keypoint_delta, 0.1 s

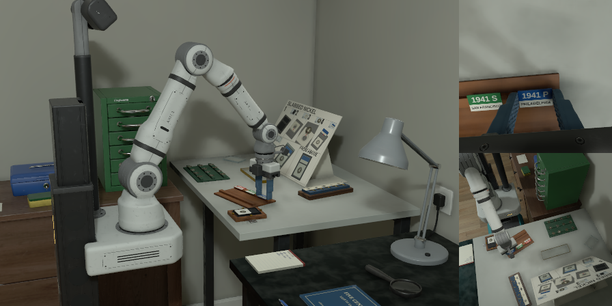R 123 655 1931, 0 100 0, 61 0 -79, 44. Base. Camera 681, 0 25 97, 100 0 0

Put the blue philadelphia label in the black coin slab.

R500500500503499497497500504 B500500500
